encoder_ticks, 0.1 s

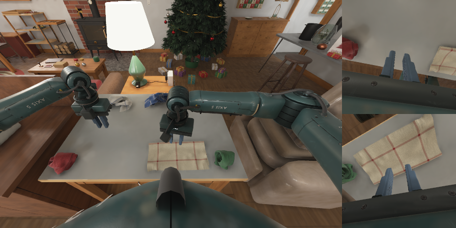R joints 78 20 -89 104 -102 89 -84, 390 -20 888, 0 0 -100, 20 98 0, 27. L joints 65 56 -64 105 -102 98 45, 447 282 921, -1 0 -100, 1 -100 0, 18. Torso joints 389. Base. Head 0 45. Camera 111 0 1320, 71 0 -71, 0 -100 0
2934,2278,1034,3236,892,3066,1091,27,2783,2687,1323,3241,888,3168,2564,18,389,0,0,2048,2048,2561

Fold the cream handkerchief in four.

2920,2222,1016,3183,874,3049,1053,27,2783,2687,1323,3241,888,3167,2564,18,389,0,0,2048,2048,2561
